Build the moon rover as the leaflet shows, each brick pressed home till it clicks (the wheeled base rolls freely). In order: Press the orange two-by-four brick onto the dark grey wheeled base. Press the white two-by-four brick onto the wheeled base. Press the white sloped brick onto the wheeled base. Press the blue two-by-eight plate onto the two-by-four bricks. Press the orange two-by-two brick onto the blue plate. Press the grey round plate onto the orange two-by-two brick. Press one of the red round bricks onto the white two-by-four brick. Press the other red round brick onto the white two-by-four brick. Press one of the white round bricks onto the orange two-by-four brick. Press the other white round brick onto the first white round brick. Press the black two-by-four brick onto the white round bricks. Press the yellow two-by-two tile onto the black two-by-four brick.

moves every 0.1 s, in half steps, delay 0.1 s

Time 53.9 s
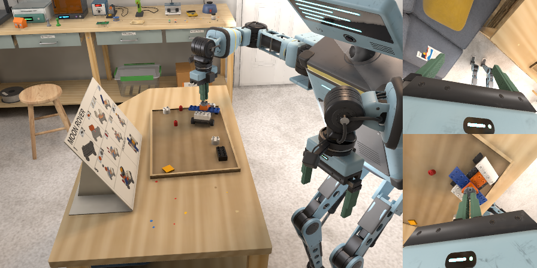C533 R497676590500600500568500573006e553627643 L560641401501600500454500589110e636586387

R466492532500504500500
R443492552500506500500
R426498567500506500500
R420512574500508500500
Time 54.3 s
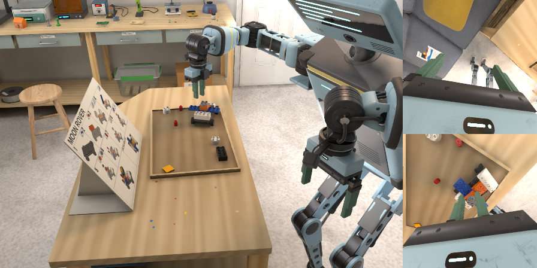C533 R490675596500600500570500572025e551627642 L561641401501600500454500589110e636586387

R423530570501508502500
R438556556501506502500
R458574538501504502500
R476568520
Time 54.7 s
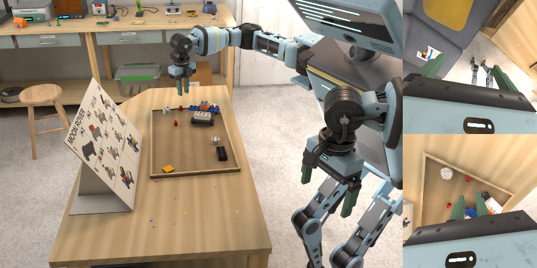C533 R475681610501600500573500568025e546628638 L561641401501600500454500589110e636586387

R490550507
R498526501
hold
hold
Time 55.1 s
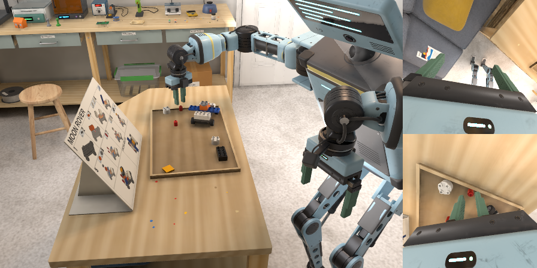C533 R472692613500600500574500567025e544629637 L561641401501600500454500589110e636586387

hold
R502508499
R504516500
R503524501
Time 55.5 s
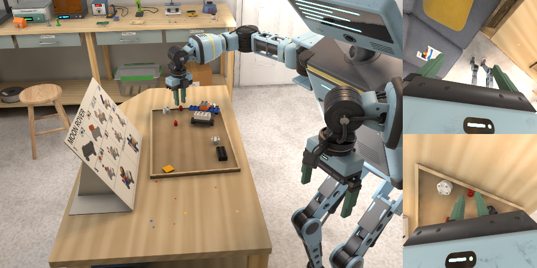C533 R472694613500600500574500567025e544629637 L561641401501600500454500589110e636586387

R500530500
R500524500
R500512500
hold
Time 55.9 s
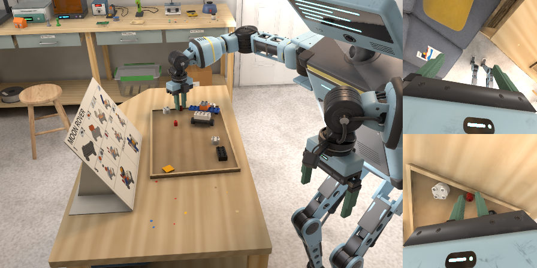C533 R472699613500600500574500567025e544630637 L560641401501600500454500589110e636586387

hold
R499500498500500500475
hold
hold
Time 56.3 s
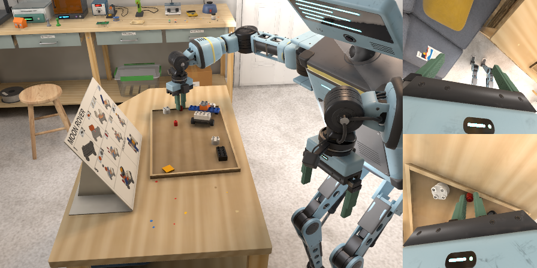C533 R472699613500600500574500567015e544630637 L561641401501600500454500589110e636586387

hold
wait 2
R500476500
R503448496500502500500
R512422483499504498500
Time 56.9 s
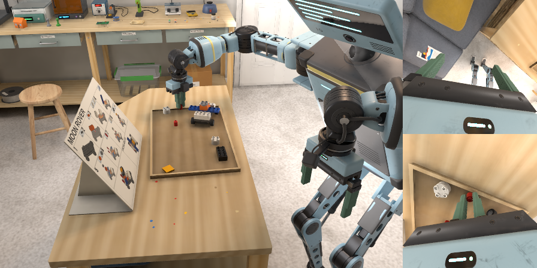C533 R472695613500600500574500567015e544630637 L560641401501600500454500589110e636586387

R521408465499506498500
R535422439500510500500
R545450414502514499500
R552478400501516497500
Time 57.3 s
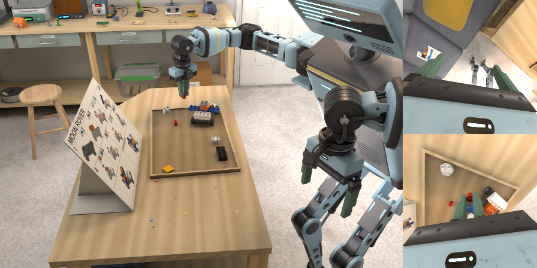C533 R479677600499600500579500561015e546628638 L561641401501600500454500589110e636586387

R554498399499516498500
R545516418499514498500
R532526442499510498500e489498492 Le498500501
R516532468
